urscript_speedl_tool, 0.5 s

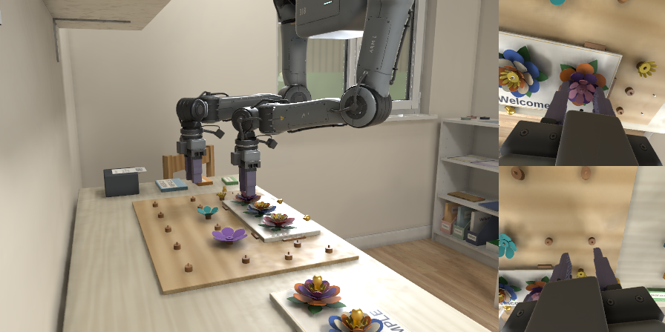R -174 290 1252, 0 100 0, -51 0 86, 38. L -9 317 1201, 0 100 0, -35 0 94, 41. Base. Camera 381, 0 20 98, 100 1 0

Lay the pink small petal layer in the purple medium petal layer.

speedl(in_tool([0.000, 0.000, 0.000, 0.00, 0.00, 0.00]), a=5) # right
rq_move(151) # right
speedl(in_tool([0.000, 0.000, 0.007, 0.00, 0.00, 0.00]), a=5) # left
rq_move(120) # left
set_base([0.000, 0.000, 0.000])
